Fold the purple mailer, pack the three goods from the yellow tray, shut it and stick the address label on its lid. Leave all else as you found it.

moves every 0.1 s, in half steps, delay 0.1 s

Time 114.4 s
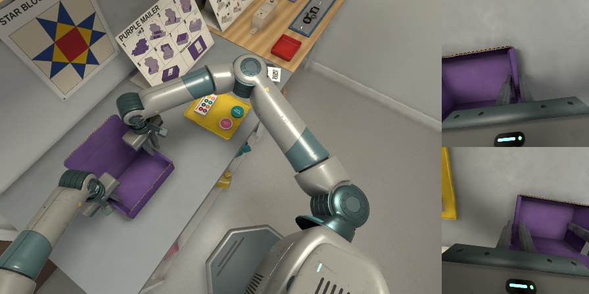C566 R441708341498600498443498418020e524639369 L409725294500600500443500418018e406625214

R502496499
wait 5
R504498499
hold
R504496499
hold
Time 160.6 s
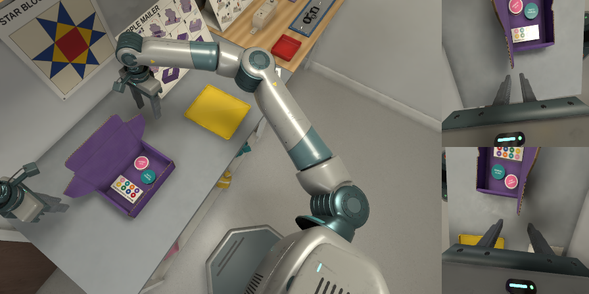C566 R439689370494599491417500556069e527634370 L382689286506599509583500444024e409611201

R501498497
hold
hold
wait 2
R490498478500500500475 L516498520500500500520
R476498458 L529498539
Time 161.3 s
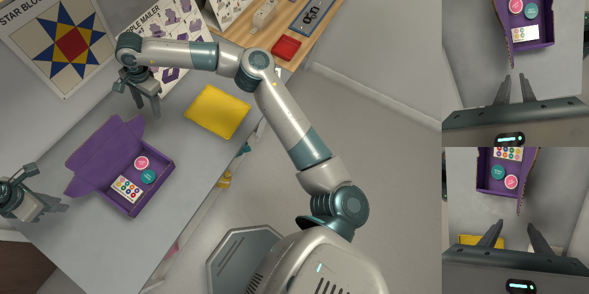C566 R439689370494599491417500556064e527634370 L382689286506599509583500444024e409611201

R465498444 L539498554
R465500444 L537498552
R475498459 L527498537
hold
L509498506
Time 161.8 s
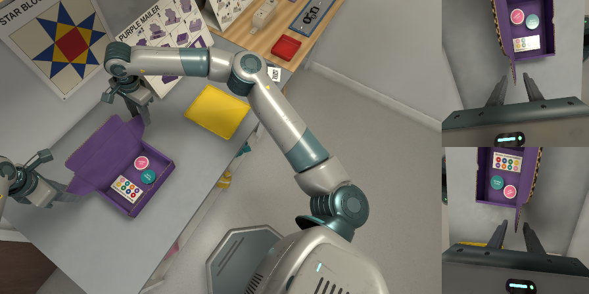C566 R433689361495599492417500556044e522634366 L387689295506599508583500444044e410611208

hold
hold
hold
R502500499500500500460 L502498499500500500460
R502500499500500500460 L502498499500500500460
R502498499500500500471 L502498499500500500464
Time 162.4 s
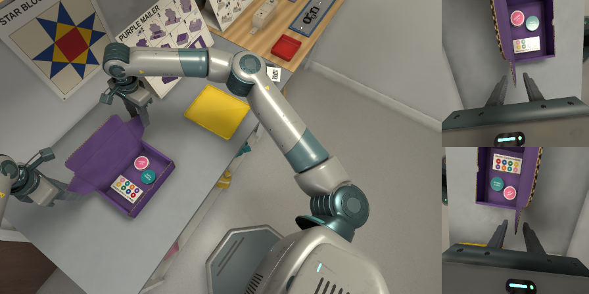C566 R432689360494599491417500556030e521634366 L388689296506599509583500444036e410611209

hold
R507498493501514502500 L509498496501488502500
R516500484502536506500e527492515 L520500491503464505500
R525500476504558509500 L532500486506442506500e502480467
R530502470503570512500 L539502483507430507500e505474461
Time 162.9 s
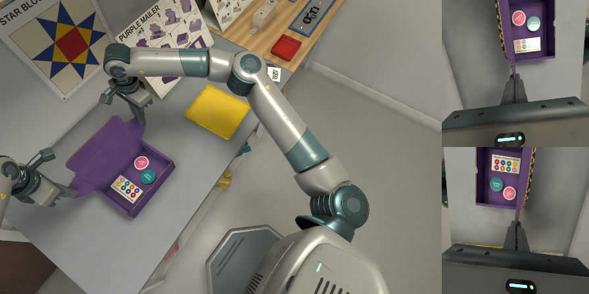C566 R433689360494599492421500561002e522633367 L389689295505599510586501448002e411610207

R528502467503576512500 L542502486509424506500e508472468
R523502465501578512500 L542504491509422503500e506480477
R519504463500578510500 L540504495508420502500e509480489
R516504463498578511500 L541504496507420500500e505490497
R513504462498578511500 L540504502509422499500e505494504
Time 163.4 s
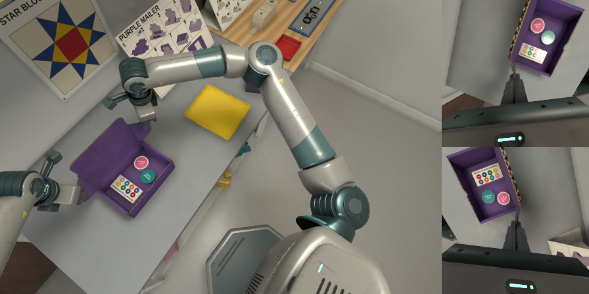C566 R438690354484599500461493592002e532630371 L396690293493599516600507497002e412604199

R510504462496578512500 L539504505510422500500e509488510
R508504461496578512500 L539506508512422499500e508492519
R503506462496578512500 L538506510512422499500e508492523
R500506461496576515500 L537506511514422500500e512488528
R499508462495576518500 L536508514517422500500e517484532
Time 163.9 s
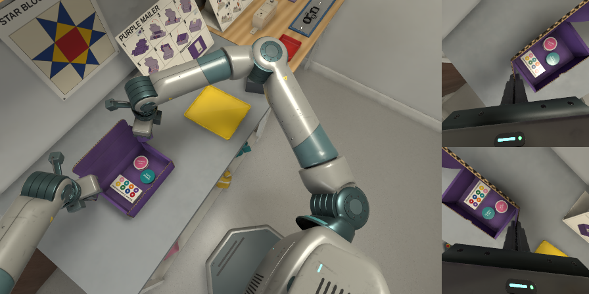C566 R440691347479597509514494599002e534626371 L403691294483597517587506549002e414601200

R500512464498570523500 L535512513521428505500e512492528
R505518465504562531500 L534520508526438514500e507496522
R513528469512544540500 L534530496531456525500e493514512
R523538473521524546500 L531538489535476537500e491518511
R529546478531508549500 L530546480533492545500e482534520
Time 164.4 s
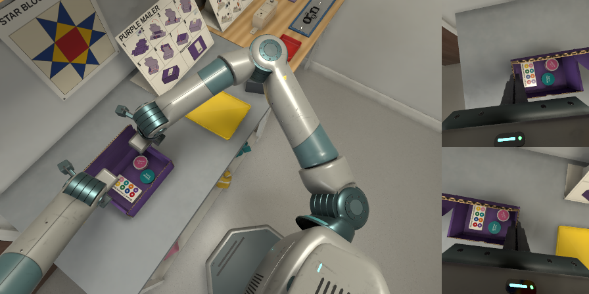C566 R440693340468592523557500582002e533624370 L409694296467592522556500583002e417598204

R529552483536498550500 L526554478535502551500e469566533
R526550485534496547500 L523550480531504549500e466580547
R519536489524496532500 L517536489522502533500
hold
R507506496503500505500 L505506497
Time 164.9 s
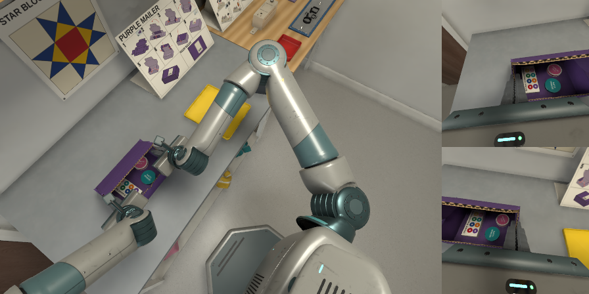C566 R444702337440569541557501582002e535631373 L414702293440568541555499583002e412608210

hold
R503500498
hold
R502500499499500498540
R502500499497500499540
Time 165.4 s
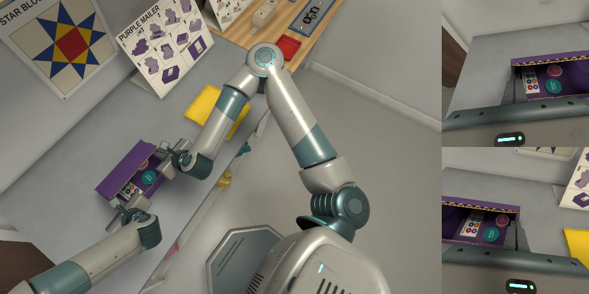C566 R445703336439566543557501582002e534633373 L414703293438566542555499583002e412610211

R500500500498500501530
R500498500
R500498500500500500500
hold
R502496499
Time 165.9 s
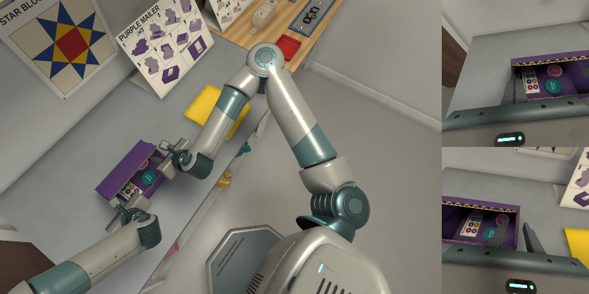C566 R445703337439567542558501582044e534633373 L414703293438567542555499583002e412610210

R515480487
R534458475
R554444476
R564442488
R566456516493502500500
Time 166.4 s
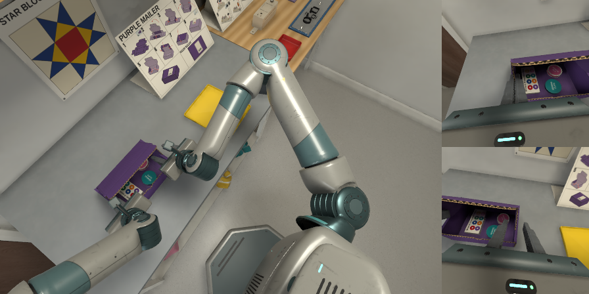C566 R450698334439567542557501582044e536630373 L414703293438567542555499583002e412610210

R562472542480502499500e619498540
R549486547460500498500e647514546
R532490536441500499500e652524542
R518488519428500498500
R510484508421500498500
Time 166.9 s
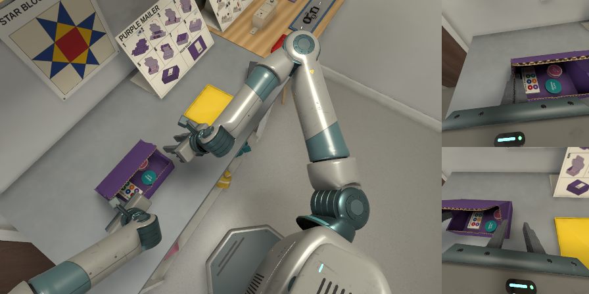C566 R460693340440575527558518579044e557629380 L414703293438567542555499583002e411610210

R506480506418498500500
R505478504418498500500
R503474505416500501500
R502474503418500500500
R500470500418500500500
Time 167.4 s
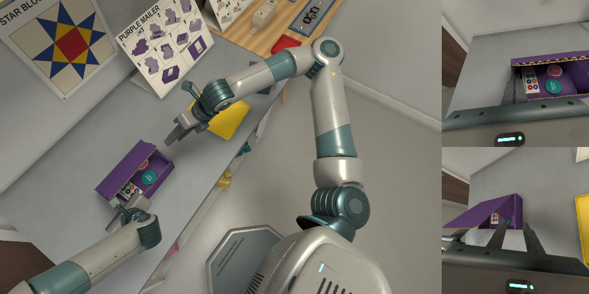C566 R461690342441579483559556558044e579638384 L414703293438567542555499583002e411610210

R497470495418500500500
R493468490418500500500
R490466485415500499500
R488466482415498499500
R485464481417498498500
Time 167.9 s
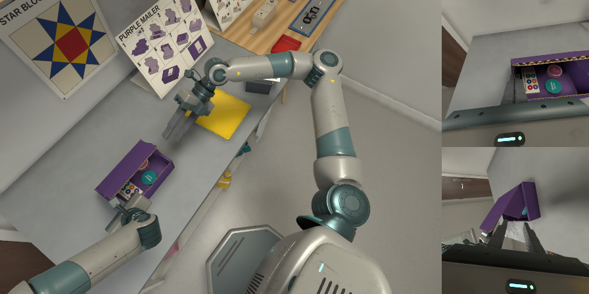C566 R460685341442558443560578519044e584650385 L414703293438567542555499583002e411610210

R485464481418498500500
R484462484417500498500
R485462486417500498500
R487462487417500498500
R489470491435500500500
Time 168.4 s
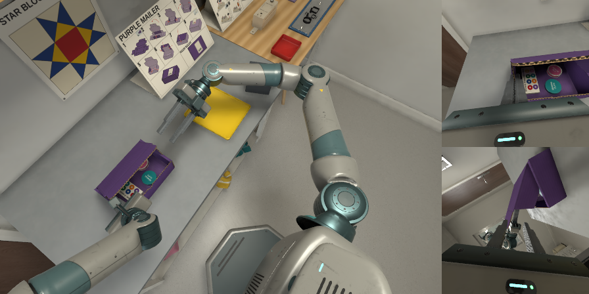C566 R457678338443519420561575474044e581666385 L414703293438567542555499583002e411610210

R494482494460500501500
R497490495
hold
hold
hold
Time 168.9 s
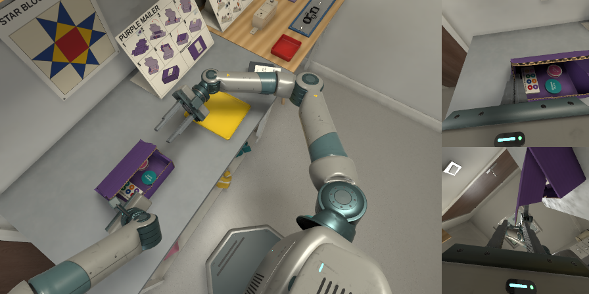C566 R456675338443500418561567458044e579675384 L414703293438567542555499583002e411610210

hold
hold
R501498494
R500498493
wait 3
R489500481501500502500e481498501
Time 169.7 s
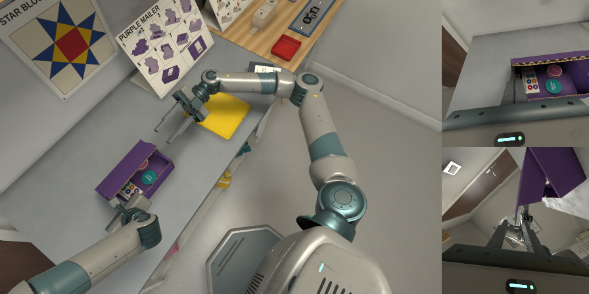C566 R456675337443500418561567458044e579675384 L414703293438567542555499583002e411610210

R478500464503500505500
R471500450506498508500
R467500445507498510500
R467500445507500510500
R469502451506500508500
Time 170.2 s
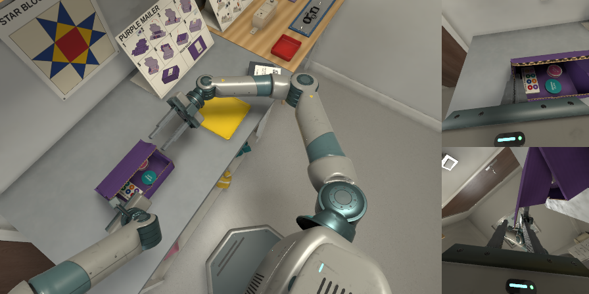C566 R451675330444500417558571460044e575675384 L414703293438567542555499583002e411610210

R478500464504500507500
hold
R496498491
hold
hold
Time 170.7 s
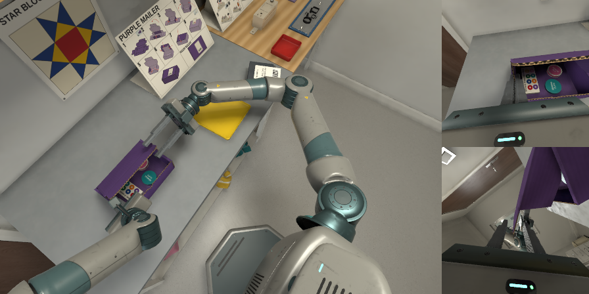C566 R448676325444500417556574462044e571677383 L414703293438567542555499583002e411610210

hold
R501498497502500499460 L501500497500500500540
R501498497502500499460 L501500497500500500540
R501498497500500500461 L502500499500500500540
R502500496500500500500 L502498499500500500538
hold
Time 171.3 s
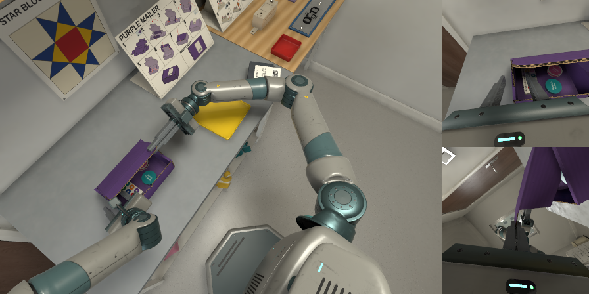C566 R448675325444500417556574462002e571677383 L414704293438567542555499583063e411610210

hold
R501498497
hold
L510486491
L529464478
L537446458e515456473
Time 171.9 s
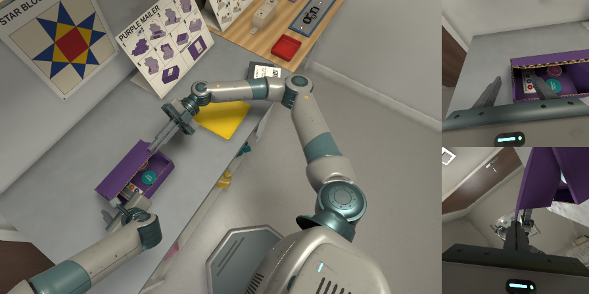C566 R448675325444500417556573461002e571677383 L415703292438567542555499583080e412610211

L532440440e514452449
L503452426501502497500e499468409
L467472416501506494500e480498359
R506506494508500509500 L442492435506518484500e467532315
R514518488521500527500 L433506475513534469500e459574286
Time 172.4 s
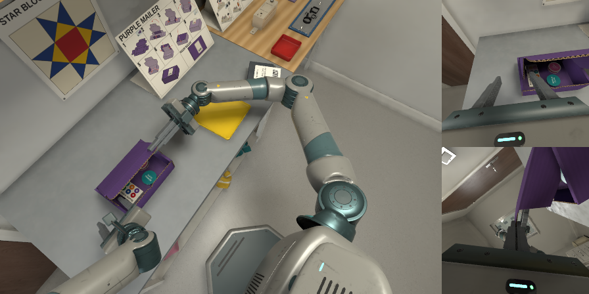C566 R448675325444500417556574461002e571677383 L417694280440568543557498582080e413603198

R520528484532500544500 L434510516518548459500e462610297
R520534484539500554500 L440508540522554454500e471616332
R517532486539500554500 L445502547523554455500e485588385
R513528491534500547500 L453496544522546461500e493558432
R512522492530500540500 L458492538519538468500e491552465
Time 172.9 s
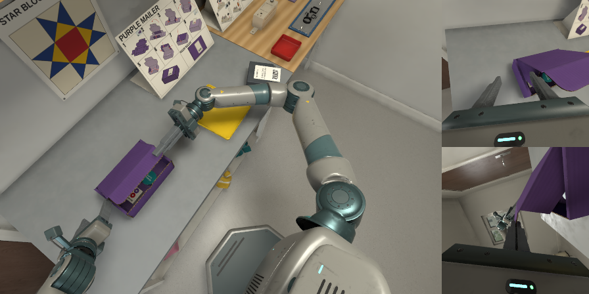C566 R451681322444500417531593478002e574683382 L405697283478574563575472560080e406619162

R510518493527500537500 L463492535517534472500e484564484
R508518494526500535500 L465494534517532472500e476590497
R505518497526500538500 L465496534517534472500e471612507
R503518498527500540500 L464496532518536469500e471616525
R502518499528500541500 L466496535518540466500
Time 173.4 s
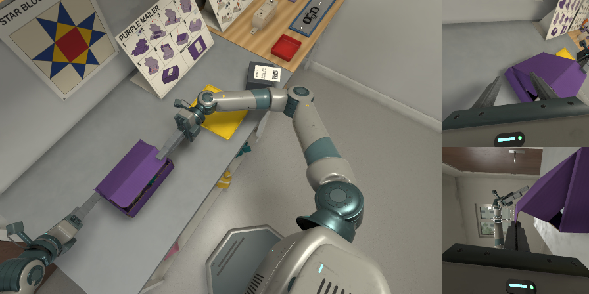C566 R453685321444500417506600496002e576689381 L397696290509568572578450538080e403633158

R502520499533500545500 L469496543520544462500
R502522499535500549500 L478494556522546461500
R498522501539500554500 L506498580519538468500
R497524502541500557500 L541502603514526478500
R493522504541502561500 L571506619508514487500
